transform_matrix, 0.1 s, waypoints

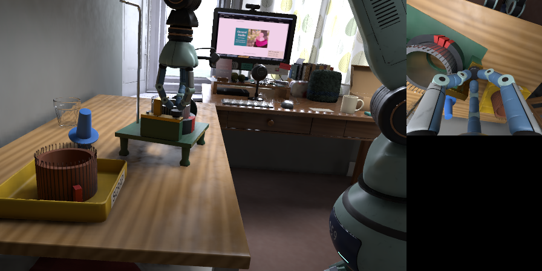R 440 -148 162, 0 0 -100, 26 97 0, 14, tips 0 -15 147, 13 8 147, -13 7 147. Base. Camera 386 611 320, -2 -95 -30, -100 0 8
matrix: -0.966 0.259 -0.002 0.440 0.259 0.966 -0.003 -0.148 0.001 -0.003 -1.000 0.162; gripper: 0.014; thumb: 0.000 -0.015 0.147; index: 0.013 0.008 0.147; middle: -0.013 0.007 0.147
base: 0.000 0.000 0.000

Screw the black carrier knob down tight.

matrix: -0.888 -0.460 0.001 0.440 -0.460 0.888 -0.004 -0.148 0.001 -0.004 -1.000 0.163
